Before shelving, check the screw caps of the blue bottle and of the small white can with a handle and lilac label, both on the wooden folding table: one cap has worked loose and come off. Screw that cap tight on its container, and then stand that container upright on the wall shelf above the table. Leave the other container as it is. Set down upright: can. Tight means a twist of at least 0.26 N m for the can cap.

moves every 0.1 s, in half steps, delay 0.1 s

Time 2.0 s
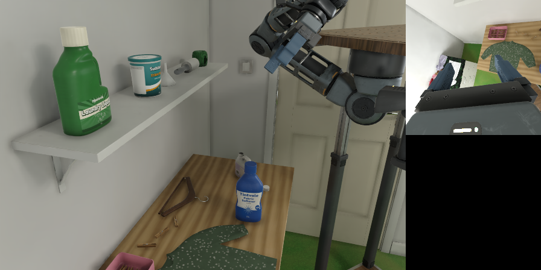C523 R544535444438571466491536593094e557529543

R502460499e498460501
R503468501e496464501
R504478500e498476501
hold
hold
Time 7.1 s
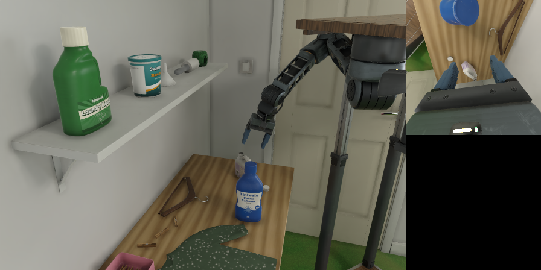C523 R551640556473595515404473500075e632537588

R544578563498470484497e491500499
R546576562498470482500e502520506
R548576561496472482500e505534509
R549580559496472482500
R551578558494472483497e499540509
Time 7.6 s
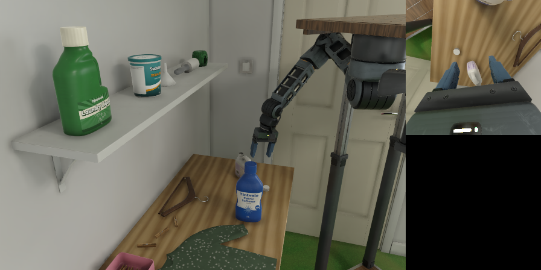C523 R564664574486599507405489472069e632540589

R547580553494472485500e497552510
R543586548494470485500e500568511
R535592536496470489500e497580510
R527596526497474491497
R516590513500478494500
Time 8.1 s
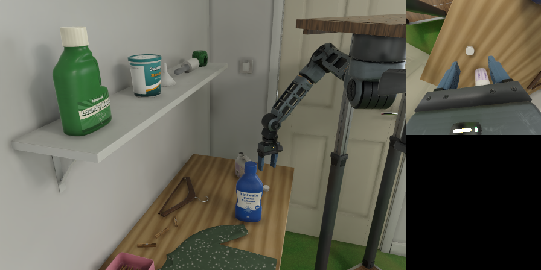C523 R575687586498600500414498449063e631555591

R506576504501482497500e508586499
R504550499500488500500e523568498
R504530499501494502500
R500512500
hold
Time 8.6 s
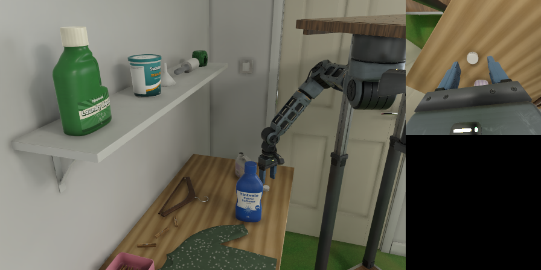C523 R576703587500600500421500439063e631573591

hold
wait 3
R504494499
hold
hold
hold
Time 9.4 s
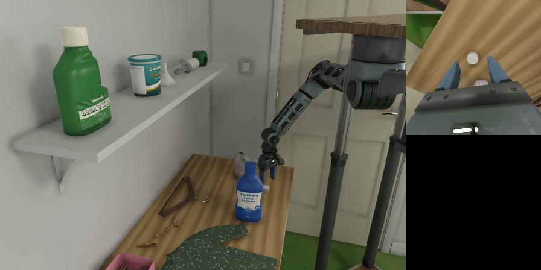C523 R576703587500600500421500439063e631573591

R501502502500498500496
R501510504500498500489
R502522506500500500500
R502530506500502500484e507536495
R501532504e509540495
R501528504500500500494e502532495
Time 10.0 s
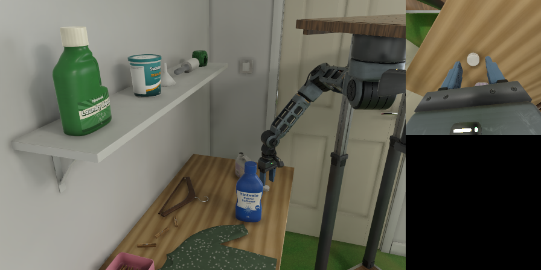C523 R576708588500600500421500439050e631577591

R501520504
R501512502
R502506499
hold
hold
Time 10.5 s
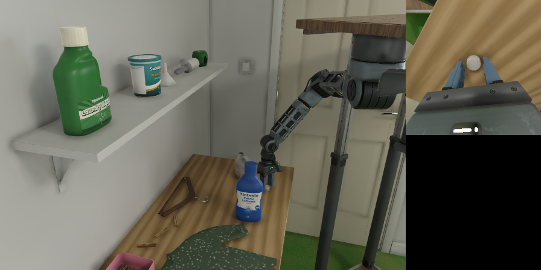C523 R576713589500600500421500439044e631583590

R502496499500500500460
R502496499500500500460
R502496499500500500460
hold
R503496501500500500462
hold
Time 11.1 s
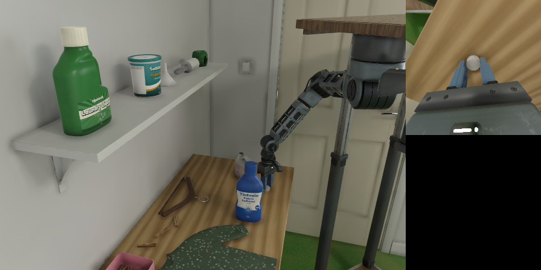C523 R576713589500600500421500439032e631583590

hold
R502498499
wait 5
R502488499
R500476500
R499456503
R496438508e496444508
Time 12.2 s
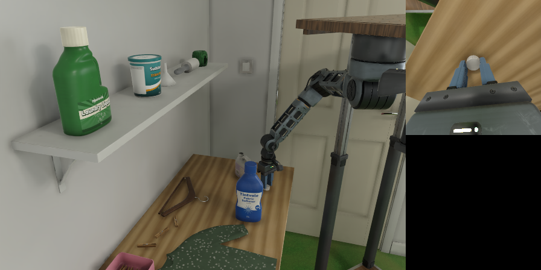C523 R576711589500600500421500439031e631581590

R489418517
R480406527
R476402534
R474404539
R467410548e504454499
